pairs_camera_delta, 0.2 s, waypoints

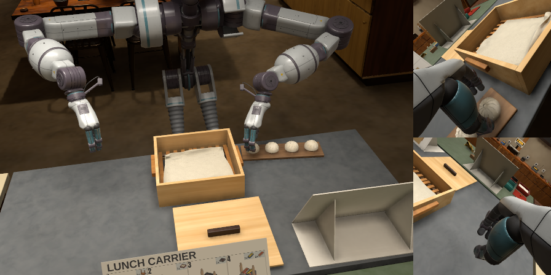R -412 22 1638, 4 83 56, 39 50 -77, 24, tips 21 35 153, 30 80 155, 6 80 154. L 191 16 1849, 5 83 56, 33 -54 77, 70, tips 21 -13 153, 30 -103 155, 6 -103 155. Base. Camera 1125, -4 -83 -56

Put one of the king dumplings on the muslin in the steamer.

R: position x=+0 y=+0 z=+0 thumb thumb_x=+0 thumb_y=+1 thumb_z=+0 index index_x=+0 index_y=+0 index_z=+0 middle middle_x=+0 middle_y=+1 middle_z=+0 | L: position x=+0 y=+20 z=+14 rotation rx=+0.0 ry=+0.0 rz=+0.1 grip=-1 thumb thumb_x=+0 thumb_y=+0 thumb_z=+0 index index_x=+0 index_y=+0 index_z=+0 middle middle_x=+0 middle_y=+0 middle_z=+0 | base forward=+0 left=+0 turn_left=+0.0
